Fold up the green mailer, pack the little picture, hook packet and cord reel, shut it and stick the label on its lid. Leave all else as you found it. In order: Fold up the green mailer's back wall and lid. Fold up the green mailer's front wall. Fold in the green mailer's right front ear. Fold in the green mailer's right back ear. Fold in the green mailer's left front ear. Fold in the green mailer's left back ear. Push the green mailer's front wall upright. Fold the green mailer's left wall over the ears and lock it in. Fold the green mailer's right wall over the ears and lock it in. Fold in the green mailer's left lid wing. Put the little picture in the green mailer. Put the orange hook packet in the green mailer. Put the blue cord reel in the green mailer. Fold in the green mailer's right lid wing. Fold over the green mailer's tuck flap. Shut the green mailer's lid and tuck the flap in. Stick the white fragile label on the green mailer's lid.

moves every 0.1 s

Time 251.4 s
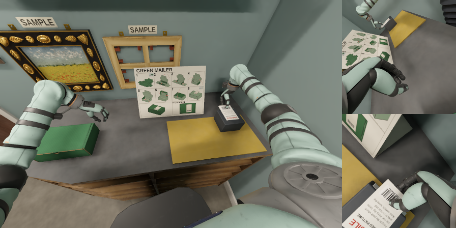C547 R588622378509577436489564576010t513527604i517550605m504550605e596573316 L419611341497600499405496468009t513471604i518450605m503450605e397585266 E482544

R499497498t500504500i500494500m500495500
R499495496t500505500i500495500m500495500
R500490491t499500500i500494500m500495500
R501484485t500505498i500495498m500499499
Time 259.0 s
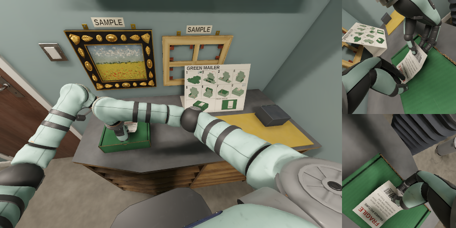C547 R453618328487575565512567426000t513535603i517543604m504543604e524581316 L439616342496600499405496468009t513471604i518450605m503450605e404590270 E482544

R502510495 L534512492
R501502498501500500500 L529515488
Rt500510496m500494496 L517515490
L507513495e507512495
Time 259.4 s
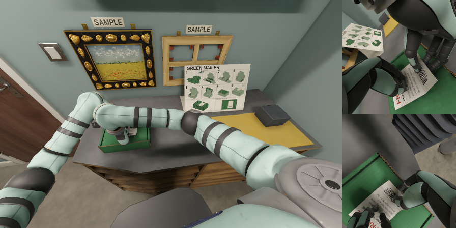C547 R453621327487573567512568428000t513535603i517543605m504543604e524583316 L451622339497600499405496468008t513471604i518450605m503450605e408596268 E482544

L501509498
L500508498500500500500
hold
hold
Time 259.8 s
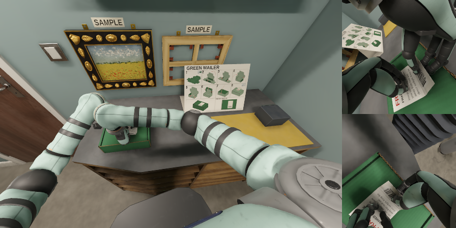C547 R453621327487573567512568428000t513535603i517543605m503543603e524583316 L451623339497600499405497468009t512472604i518451605m503450605e409597268 E482544

R501497499t500508497i500494498m500496498 Lt502499500i500498501
R501496499t500503499i500498499m500499499
R501494500t500499500i500501500m500501500 Li500497501
R500493501i499500500m501500500 Lt502498500
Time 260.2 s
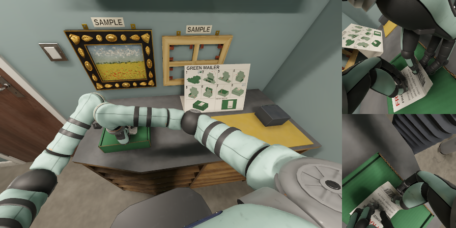C547 R453621327487573567512568428000t513534603i517544605m503544604e524582316 L451622339497600499405497468009t512472604i518451605m503450605e409597268 E482544

R500490501t500499500i500500499m500500499
R500487500t500499500i500500499m500500499 Lt503498500
R501484499t500495500i500503499m500503499 Li501496502m500499500
R501481497t500493501i500506499m500507499
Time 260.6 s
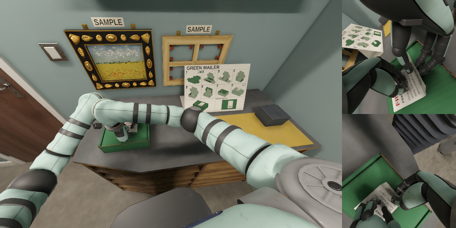C547 R453617328487573567512568428005t512532603i517550606m503550606e524579317 L451622339497600499405497468009t512472604i518451605m503450605e409597268 E482544

R501478494t500493501i500505498m500506498 Lt503497501
R502477490t500495501i500502498 Li500495501
R503480482t500497501e499491503 Li500494501
R503484478i500493498m501495498 Lt496498500i499495501m500501500
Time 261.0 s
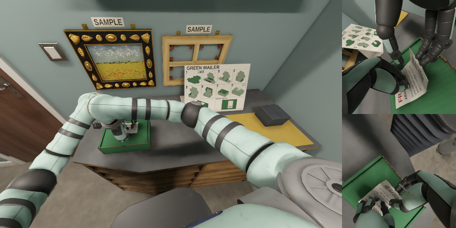C547 R453610324487573567512569428021t512526604i518559605m503559605e524575319 L451622339497600499405496468007t516469605i518449606m503449605e409597268 E482544

R503492485t500499500i500495499m501495498 Lt497500500i499499500
Ri500497501m500498501
Ri500499501 Lt498501499
hold
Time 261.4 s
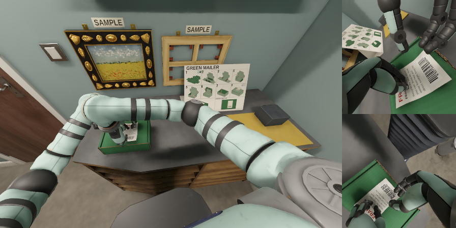C547 R454608321487573567512568428017t512525604i518554605m503555605e523574320 L451623339497600499405497468007t514470605i517450605m503451605e409597268 E482544

hold
Lm500498501
R500499501 Lt498500500i501497501
hold
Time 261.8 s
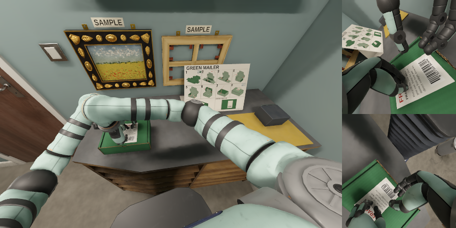C547 R454608321487573567512568428017t512525604i518554605m503555605e523574320 L451623339498600499405498468007t513471604i517451605m503451605e409597268 E482544

hold
Lm500497501
hold
Lt499501500
R510496498497506501500t500493500i500506500m500506500 L498503500m500497502
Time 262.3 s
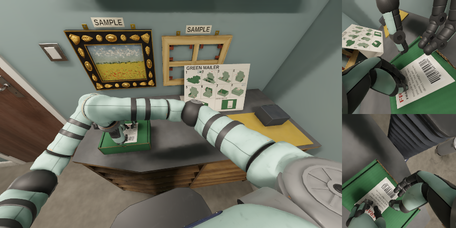C547 R454608321487574567511568427017t512525604i518554605m503555605e523574320 L451623339498600499405498468007t513471604i518450605m504451605e409597268 E482544

R527491492493515502500t500491500i500509500m500509500 L498496500
R540489493490522502500 L500491502t500507500i500491501m500490501
R546492501489524502500m500504500 L504490505501501499500t500509500i500490500m500488500
R549495507489524502500e548500512 L506493507501502498500t501508500i499494499m500493499
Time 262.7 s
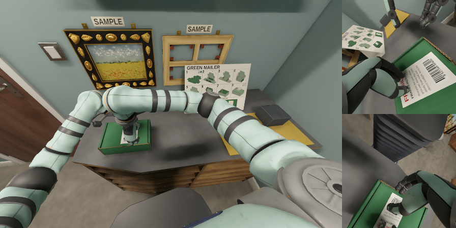C547 R472605319504582557483557419034t512516604i518563605m503563605e538570325 L452620340499600500405499469023t512477604i518441606m504441606e409596268 E482544

R549496509489524502500e551503508 L504498509501502498500m500498499
R548497510489524502500e552503504 L502504507501502498500
R547497511489524502500e553502500 L501511503m500501500
R547497512489524502500e554501496 L500511500
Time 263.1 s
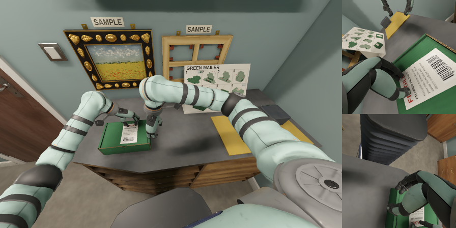C547 R493604324518590539452542423035t512516604i518563605m503563605e560571328 L452623343501600501404501471027t513480604i517441605m504441605e411596271 E482544

R548497512489524502500e554501492
R537498509491518501500 L500502498
R517499505496509500500 L500495499t500497500i500501500
L500491493t501498500
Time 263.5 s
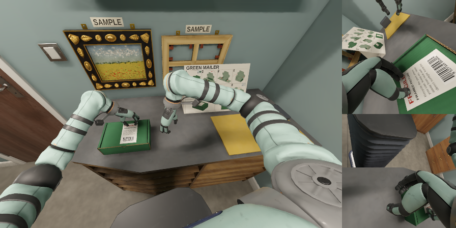C547 R505604327523594525436534431035t512516604i518563605m503563605e577571325 L452621343500600501404500471025t512479604i517441605m504441605e411595270 E482544

L500491480t500501500i500498500m500498500
L502495470t500505500i500496500m500496500
L504499468t500506500i500495500
L503505476
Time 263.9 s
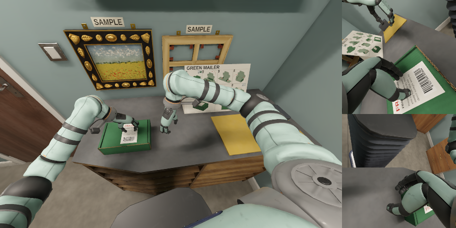C547 R505604326523594525436534431035t512516604i518563605m503563605e578571325 L454621332500600501404501471033t512483604i517437605m504438605e406599264 E482544

L501512489
L501512497e506509496
hold
L500502499
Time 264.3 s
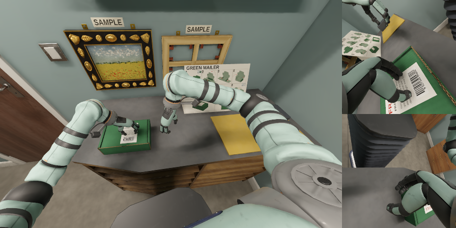C547 R505604327523594525436534431035t512516604i518563605m503563605e577571325 L454623330500600501404501471035t512485604i517437605m503438605e406601262 E482544

L499495500m500498501
L500491495t501501501i501498501m500496501
L501490487
L502494482t500501500i500499500m500498500
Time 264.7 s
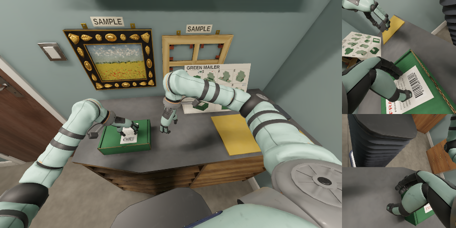C547 R505604326523594525436534431035t512516604i518563605m503563605e578571325 L454620326500600501404501471039t513486605i518435606m503435606e404601260 E482544

L502499481
L502506485
L501512493m500501500
L500511498
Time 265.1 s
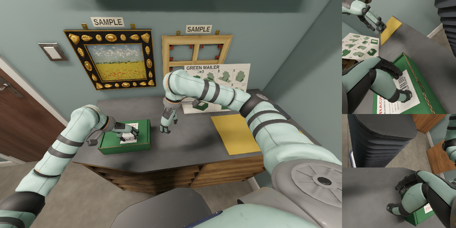C547 R505604327523594525436534431035t512516604i518563605m503563605e578571325 L455623322501600501404501471039t513486604i517435605m503435605e403603256 E482544

hold
L500500499
L499490499
L488477499500498498500e491491501
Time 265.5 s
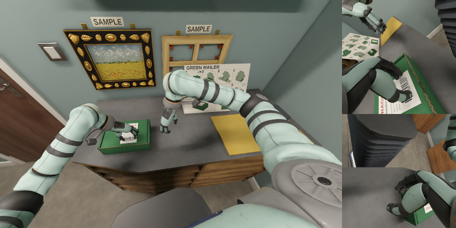C547 R505604327523594525436534431035t512516604i518563605m503563605e577571325 L454620322501600501404501470038t512486604i517435605m503435605e402602256 E482544

L469467496501494496500e480487492
L454468493502492496500e473487482
L446475491502492495500e473489476
L443483489502492495500e476492471
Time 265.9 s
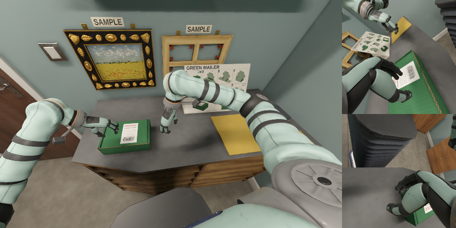C547 R505604326523594525436534431035t512516604i518563605m503563605e578571325 L434609320508600504409509460038t512486604i517435605m503435606e392597249 E482544

L442491488502491495500e480494469
L441494488502491495500e484495470
L442495488502492496500e487495474
L455496490501494497500
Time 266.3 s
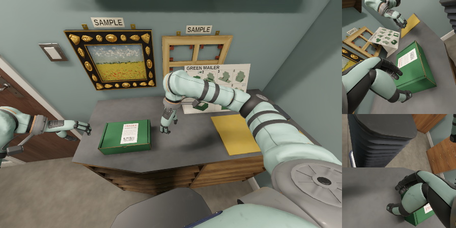C547 R505604327523594525436534431035t512516604i518563605m503563605e578571325 L409606315515599509416517449038t512486604i517435605m503435606e384595236 E482544

L479498495501497499500
hold
hold
hold
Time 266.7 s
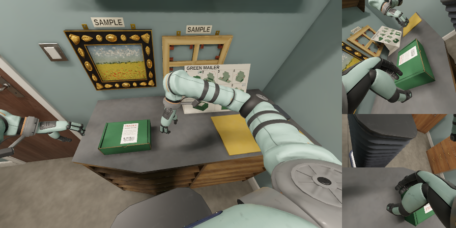C547 R505604327523594525436534431035t512516604i518563605m503563605e578571325 L406606314515598510417518448038t512486604i517435605m503435606e383595233 E482544

hold
hold
R501499498 L502498499
R502499498
L502499499
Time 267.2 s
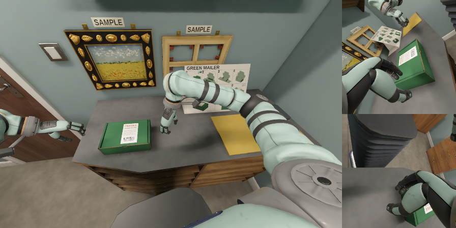C547 R506604326523594525436534431035t512516604i518563605m503563605e578571325 L406606314515598510416518448038t512486604i517435605m503435606e383595233 E482544

hold
hold
hold
hold
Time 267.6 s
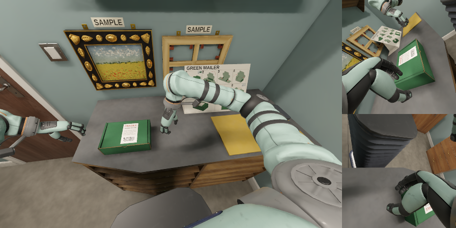C547 R506604326523594525436534431035t512516604i518563605m503563605e578571325 L406606314515598510416518448038t512486604i517435605m503435606e383595233 E482544

hold
hold
hold
hold
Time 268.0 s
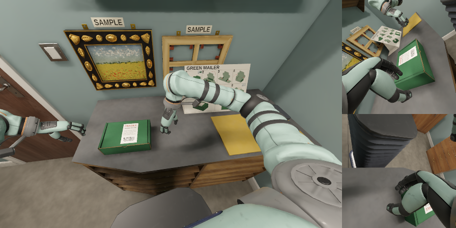C547 R506604326523594525436534431035t512516604i518563605m503563605e578571325 L406606314515598510416518448038t512486604i517435605m503435606e383595233 E482544

done
